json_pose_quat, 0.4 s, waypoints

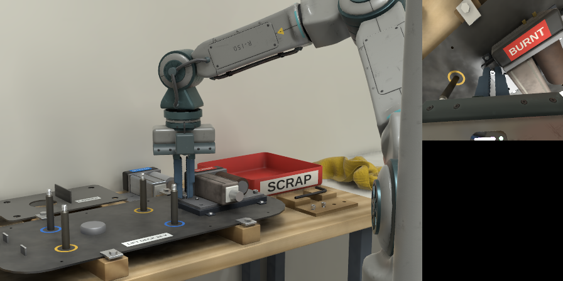R 597 44 863, 0 -1 -100, -40 -91 1, 8. Camera -495 608 1192, 85 -49 -19, -49 -87 0
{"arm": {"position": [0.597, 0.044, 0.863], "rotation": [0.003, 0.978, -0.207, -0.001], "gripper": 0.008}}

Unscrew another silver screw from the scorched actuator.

{"arm": {"position": [0.598, 0.044, 0.862], "rotation": [0.001, 0.959, 0.283, -0.002], "gripper": 0.000}}
